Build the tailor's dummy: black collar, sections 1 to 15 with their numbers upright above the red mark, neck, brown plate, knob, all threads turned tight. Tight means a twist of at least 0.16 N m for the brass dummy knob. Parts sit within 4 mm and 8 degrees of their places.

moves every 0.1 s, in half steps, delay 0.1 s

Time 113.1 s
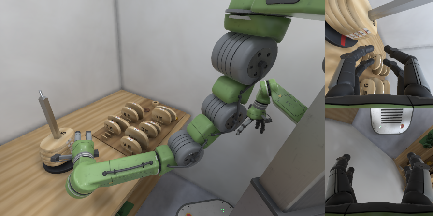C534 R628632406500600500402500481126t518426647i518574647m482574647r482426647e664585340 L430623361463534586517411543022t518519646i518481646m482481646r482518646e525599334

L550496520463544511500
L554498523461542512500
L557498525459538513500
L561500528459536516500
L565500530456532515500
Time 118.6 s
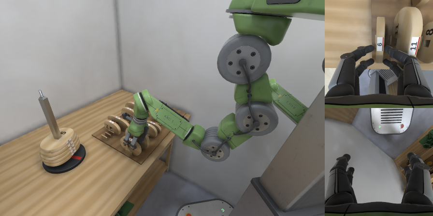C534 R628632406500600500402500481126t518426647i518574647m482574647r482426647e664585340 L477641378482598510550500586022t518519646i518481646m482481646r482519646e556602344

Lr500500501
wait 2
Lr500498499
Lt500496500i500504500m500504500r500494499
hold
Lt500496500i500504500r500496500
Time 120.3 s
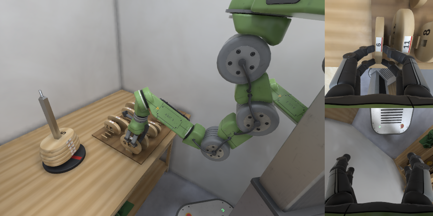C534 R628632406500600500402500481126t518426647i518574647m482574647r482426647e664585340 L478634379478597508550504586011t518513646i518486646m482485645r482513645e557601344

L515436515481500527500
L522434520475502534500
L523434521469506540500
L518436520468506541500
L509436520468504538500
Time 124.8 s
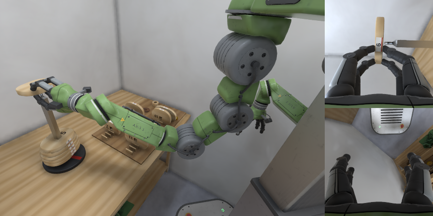C534 R628632406500600500402500481126t518426647i518574647m482574647r482426647e664585340 L403570361407501536501600500011t518513645i518486646m482485645r482513645e532600343

L504522498
L502528499499500498500i500536477m500535480r500465479
L502528499499500498500
L503526501
L503524501
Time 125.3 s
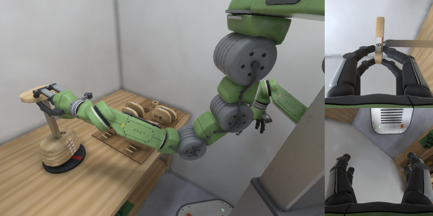C534 R628632406500600500402500481126t518426647i518574647m482574647r482426647e664585340 L403578361407503537502600499011t518513646i518486645m482485645r482513645e533602343

L503526501
L502532499
L502550499
L503566501
L503582501
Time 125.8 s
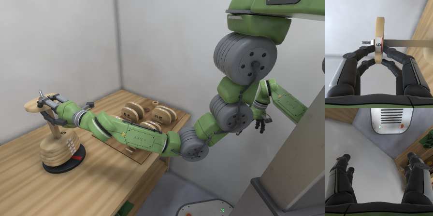C534 R628632406500600500402500481126t518426647i518574647m482574647r482426647e664585340 L403590361407502537502600499011t518513646i518486645m482485645r482513645e536604344

L503590501
L503592501
L503588501
L503576501
L503560501
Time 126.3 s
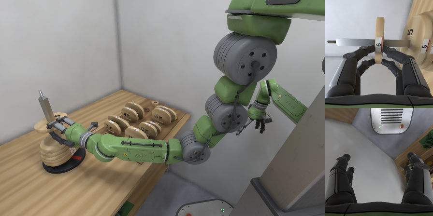C534 R628632406500600500402500481126t518426647i518574647m482574647r482426647e664585340 L403614361407502537502600499011t518513646i518486645m482485645r482513645e538608344

L502538499
L502520499
L503506501
hold
hold
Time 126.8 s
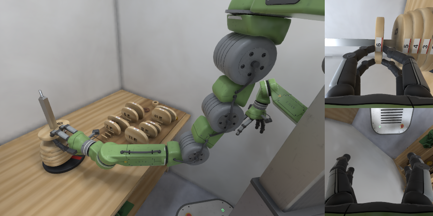C534 R628632406500600500402500481126t518426647i518574647m482574647r482426647e664585340 L403620361407503537502600499011t518513646i518486645m482485645r482513645e537608344

Lt500487494i500520491m500519492r500481492
Lt500499500i500501500m500501500r500499500
Lt500501500i500499500m500499500r500501500
Lt500501500i500499500m500499500r500501500
Lt500501499i500499499m500499499r500501499
hold
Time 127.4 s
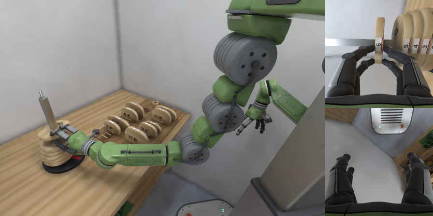C534 R628632406500600500402500481126t518426647i518574647m482574647r482426647e664585340 L403620361407503537502600499017t518516645i518483645m482482645r482516645e537608344

hold
L504500498
L508502498
L511506496
L513508495
L513508495
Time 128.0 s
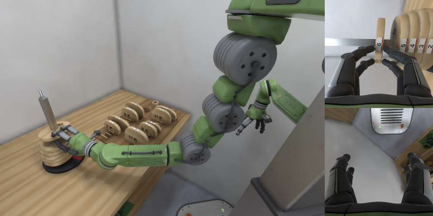C534 R628632406500600500402500481126t518426647i518574647m482574647r482426647e664585340 L405621360407503537502600499017t518517645i518483645m482482645r482516645e539608344

L515508494m500501500
L517504493
L521496493
L527486494501502497500t500501501i500499501m500500501r500502501
L531476503502506492500t500502501m500499501
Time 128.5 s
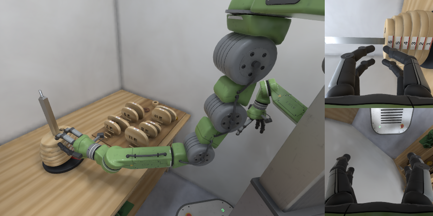C534 R628632406500600500402500481126t518426647i518574647m482574647r482426647e664585340 L410621359408504538504600500018t518517646i518482646m482483646r482517646e543609344

L536476515506512483500i500499501m500498501r500502501
L536484528509516470500r500502501
L536494544509518458500i500499500
L534502554508516452500t500501500
L533506560506510449500
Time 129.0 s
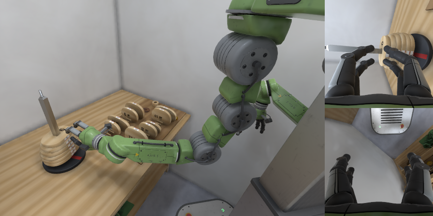C534 R628632406500600500402500481126t518426647i518574647m482574647r482426647e664585340 L419619368418527550533594504021t518518646i518481646m482481646r482519647e547607344

L532508562503502448500
L531510560501494449500
L528510560500486450500
L526510559498480451500
L526512556497474454500
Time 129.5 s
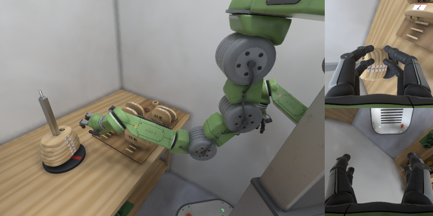C534 R628632406500600500402500481126t518426647i518574647m482574647r482426647e664585340 L427623385435561545571569509022t518519646i518481646m482481646r482519647e542603347

L529512553496470456500
L532512549497466458500
L532510546498462460500
L531510544502460462500
L528510542503458464500
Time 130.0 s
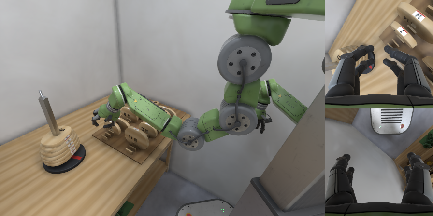C534 R628632406500600500402500481126t518426647i518574647m482574647r482426647e664585340 L436627397451584525585539535022t518519646i518481646m482481646r482519647e534597353

L524510539502456467500e462480535
L521512539502454467500e460480536
L520512537506454469500
L519510535509454470500
L519510531508456473500
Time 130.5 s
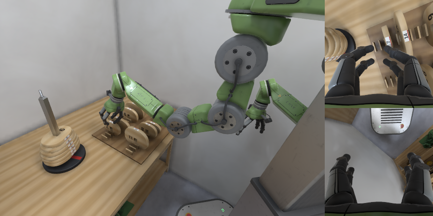C534 R628632406500600500402500481126t518426647i518574647m482574647r482426647e664585340 L442631407471595512570513570022t518519646i518481646m482481646r482519647e524591362

L517508527508458477500
L513506520506466483500
L509502513505478488500
L506500506503488494500
hold
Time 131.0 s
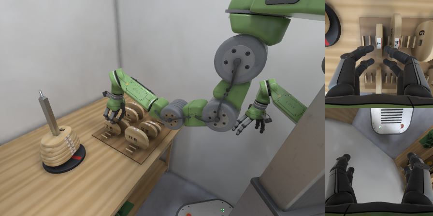C534 R628632406500600500402500481126t518426647i518574647m482574647r482426647e664585340 L445633413482598510550500586022t518519646i518481646m482481646r482519647e520587366

L502498499
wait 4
L501498497
hold
hold
hold
L501502497
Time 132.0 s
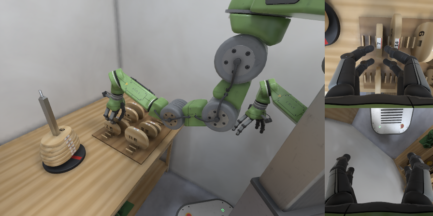C534 R628632406500600500402500481126t518426647i518574647m482574647r482426647e664585340 L444633412482598510550500586022t518519646i518481646m482481646r482519647e520587366

L500506496
L500512496
L501516497
L500520500
L502520499
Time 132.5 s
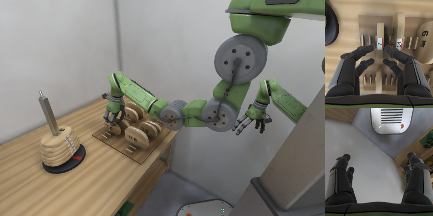C534 R628632406500600500402500481126t518426647i518574647m482574647r482426647e664585340 L444637412482598510550500586022t518519646i518481646m482481646r482519647e520588366

L502520499
L502520499
L502514499
L504510498
hold
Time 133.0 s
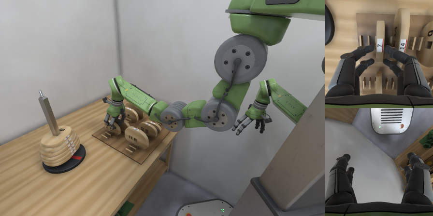C534 R628632406500600500402500481126t518426647i518574647m482574647r482426647e664585340 L444642412482598510550500586022t518519646i518481646m482481646r482519647e521589365

hold
L502498499
hold
Lt500498500i500502500m500502500r500497500
Lt500496500i500504500m500504500r500495500
Lt500496500i500504500r500495500
Lt500496500i500504500m500504500r500494500
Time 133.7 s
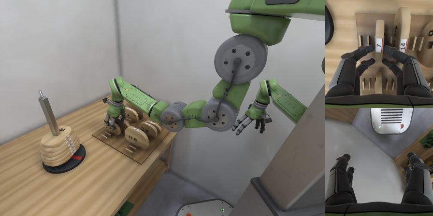C534 R628632406500600500402500481126t518426647i518574647m482574647r482426647e664585340 L444642412482598510550500586016t518516646i518484647m482484647r482516647e521590365

Lt500499500i500501500m500501500r500498499
Lt500490496i500515494m500515494r500484493
Lt500480490i500529484m500530484r500470483
Lt500474485i500538476m500538476r500462476
Lt500475486i500536478m500537478
L501490497m500536478
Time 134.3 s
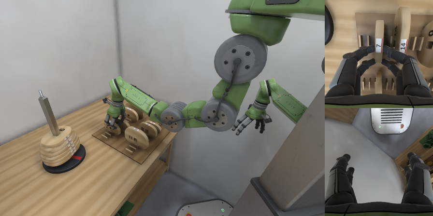C534 R628632406500600500402500481126t518426647i518574647m482574647r482426647e664585340 L444643412482598510550500586011t518513645i518486645m482486646r482513646e521590365

L501478497
L502456499r500464478
L502434499
L499408498498502501500
L497390495497504504500e484466509
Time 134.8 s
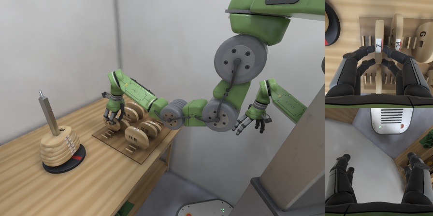C534 R627632406500600500402500481126t518426647i518574647m482574647r482426647e664585340 L444626412481598510551501586011t518513645i518486646m482486645r482513646e519585366

L493378488496506509500e484466509
L487376480494510515500
L481376474489514522500
L477380467485516527500
L474382462485520531500
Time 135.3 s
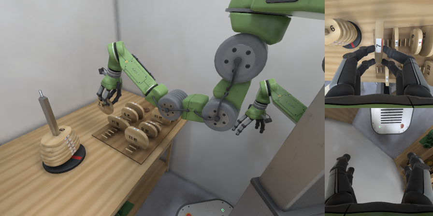C534 R627632406500600500402500481126t518426647i518574647m482574647r482426647e664585340 L439596406467594505558516580011t518513645i518486646m482486645r482513646e517576368

L471388459484522534500
L465394458482522537500
Re500498500 L459398454482524542500e485510502
Re500496500 L452412454480526543500e480522497
L442426457479526544500
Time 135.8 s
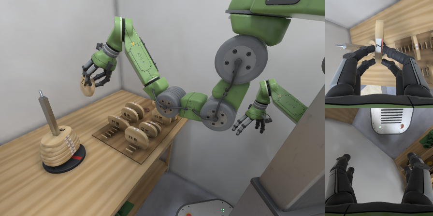C534 R628632406500600500402500481126t518426647i518574647m482574647r482426647e664584339 L427568394436577502562550560011t518513645i518486646m482486645r482513646e513576367

L435440461479528546500
L429456459479528546500
L429470455479528546500
L434484452479528546500
L447498445479528546500
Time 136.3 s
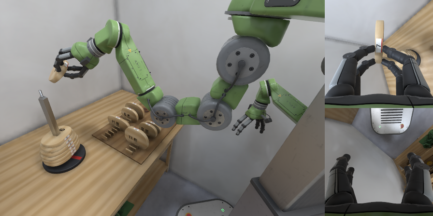C534 R627632406500600500402500481126t518426647i518574647m482574647r482426647e664584339 L406557382411543511545584529011t518513645i518486645m482486645r482513646e511585360

L459508438479528546500
L476518436482528546500
L489528435482528546500
L501536440482526542500
L505540447484522536500
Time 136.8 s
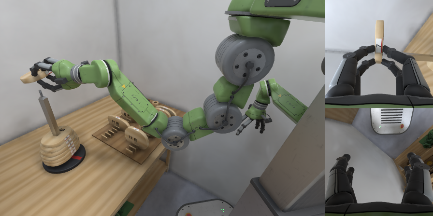C534 R628632406500600500402500481126t518426647i518574647m482574647r482426647e664584339 L401562366405510530512599505011t518513645i518486645m482486645r482513646e523599346

L506540460489516529500
L504534475493510520500
L503524489
L503514496497502504500
hold
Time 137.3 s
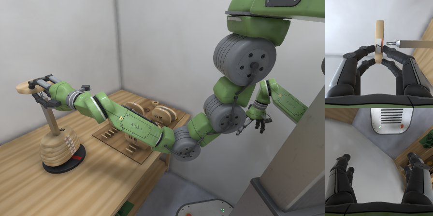C534 R627632406500600500402500481126t518426647i518574647m482574647r482426647e664584339 L401569361407500536500600500011t518513645i518486645m482486645r482513646e529603343

L503500501
hold
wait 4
L504496503
hold
hold
